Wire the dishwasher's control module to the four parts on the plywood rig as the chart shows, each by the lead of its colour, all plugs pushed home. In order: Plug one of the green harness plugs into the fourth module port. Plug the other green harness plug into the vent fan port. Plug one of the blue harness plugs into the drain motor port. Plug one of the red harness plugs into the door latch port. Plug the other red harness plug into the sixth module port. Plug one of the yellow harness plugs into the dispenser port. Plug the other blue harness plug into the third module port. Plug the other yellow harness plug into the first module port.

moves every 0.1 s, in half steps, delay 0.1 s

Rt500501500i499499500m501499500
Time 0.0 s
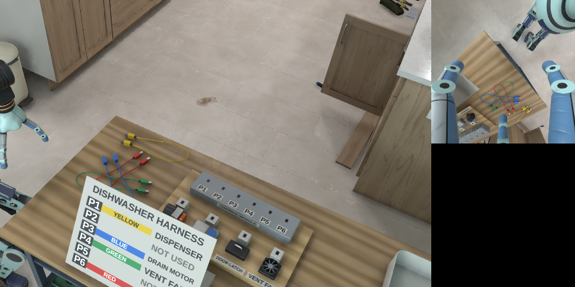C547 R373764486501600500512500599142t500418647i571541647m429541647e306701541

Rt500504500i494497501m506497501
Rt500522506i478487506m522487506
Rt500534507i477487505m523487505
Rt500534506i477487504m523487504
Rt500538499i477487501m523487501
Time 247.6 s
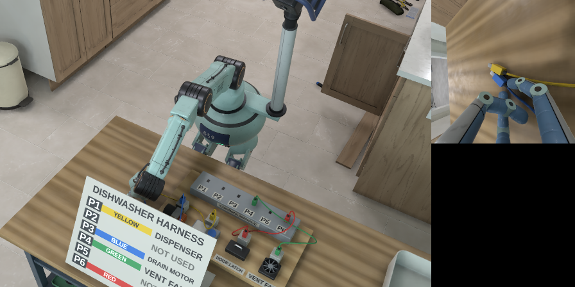C547 R460828504479577560526564427026t500528602i515508647m485508646e503760545

R504502502
R508502502
hold
R503502501
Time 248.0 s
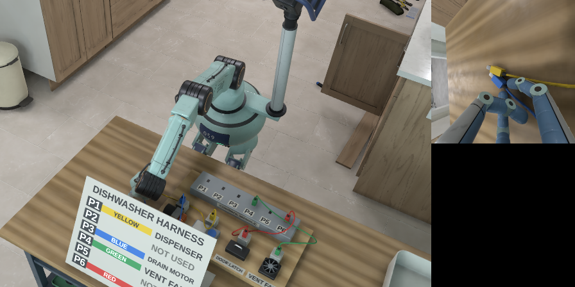C547 R461828504479577560526563427025t500528602i515508646m485508646e503759545

hold
hold
Ri491495499m509496499
Ri482490490m518490490
hold
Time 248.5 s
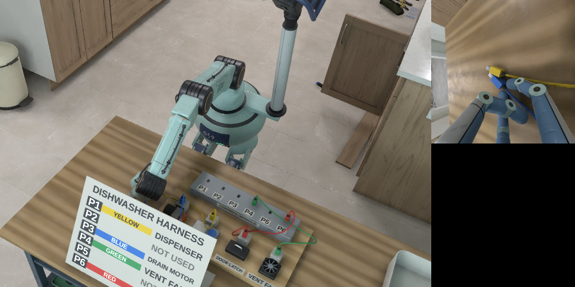C547 R461828504479577560526563427020t500528602i511506646m489507646e503759545

Rm512494491
Ri489499494m511499494
Ri489501495m511501495
hold
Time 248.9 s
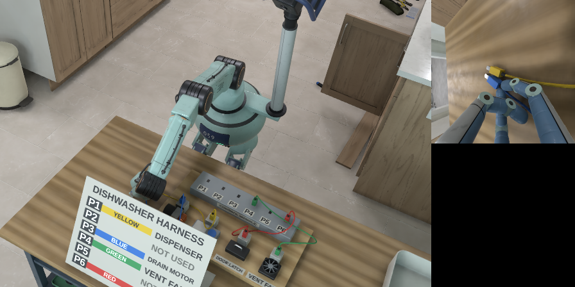C547 R461828504479577560526563427014t500528602i508500643m491500643e503759545

Rt500500499
Rm511499495
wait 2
Ri483494488m517494488
Rt500500501m517493487
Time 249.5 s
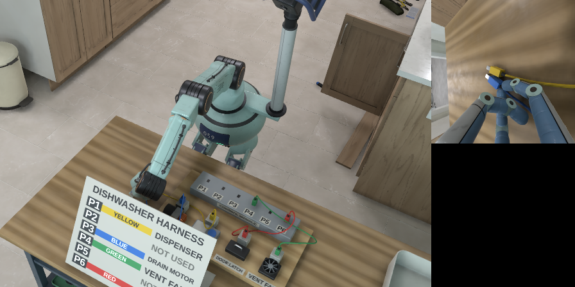C547 R461828504479577560526563427014t500528601i508501643m491502643e503759545

Rm517494488
Ri484497490m517497490
Ri484499491
hold
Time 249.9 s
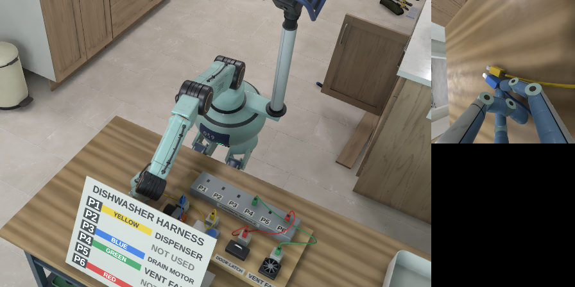C547 R461828504479577560526563427014t500528602i508498641m492498641e503759545

Rt500500499
hold
hold
R509462492493500504500
R518424484486498511500
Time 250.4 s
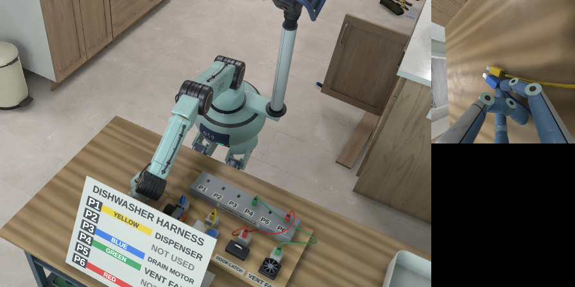C547 R461828504479577560526563427014t500528601i508498641m492498641e503759545

R532400483479504530500
R544398487473510550500
R549400491463512558500
R551410494458512557500
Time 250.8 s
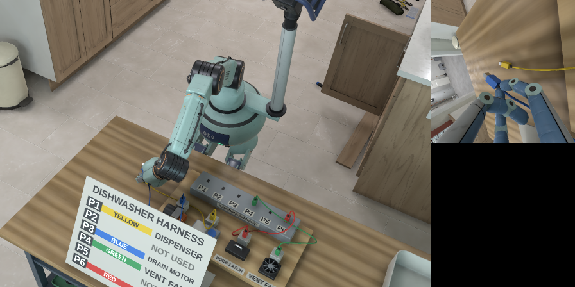C547 R468807500459579547507553416014t500528601i508498641m492498641e512742552

R556420495450510552500
R565432495445506548500
R573446496438502541500
R579458495435498532500
